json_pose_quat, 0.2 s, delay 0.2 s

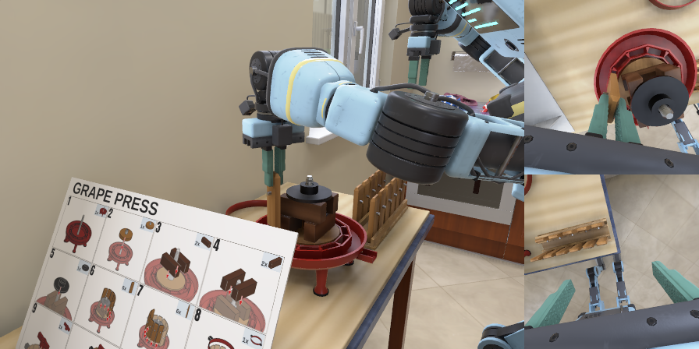R 412 -130 1175, 0 0 -100, 0 -100 0, 110. L 538 412 1022, 0 0 -100, -50 -87 0, 11. Base. Camera 149 1008 1264, 55 -78 -31, -82 -57 -1
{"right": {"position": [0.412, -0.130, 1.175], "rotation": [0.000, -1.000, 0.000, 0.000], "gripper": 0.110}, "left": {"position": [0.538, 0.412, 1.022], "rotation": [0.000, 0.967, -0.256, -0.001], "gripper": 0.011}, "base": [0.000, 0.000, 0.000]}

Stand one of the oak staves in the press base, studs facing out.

{"left": {"position": [0.538, 0.411, 1.008], "rotation": [0.001, 0.967, -0.257, 0.001], "gripper": 0.000}}
